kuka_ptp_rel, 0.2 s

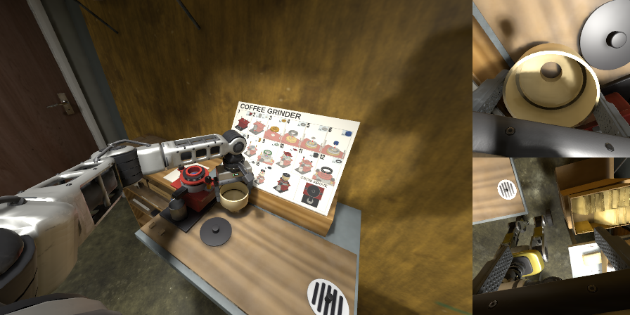R joints 169 48 -126 94 -40 116 -139, 302 -278 541, 0 0 -100, 0 -100 0, 110. L joints 66 46 -72 81 74 -88 -99, 507 284 98, 0 0 -100, -74 67 0, 104. Torso joints 474. Base. Camera 117 45 547, 72 43 -54, 51 -86 0

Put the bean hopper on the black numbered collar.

R: PTP_REL {A1 -0.11, A2 -0.08, A3 0.01, A4 -0.06, A5 -0.02, A6 -0.06, A7 -0.02}
L: PTP_REL {A1 3.13, A2 0.79, A3 1.63, A4 1.90, A5 1.76, A6 -4.52, A7 0.70}
L: GRIP(93.9)
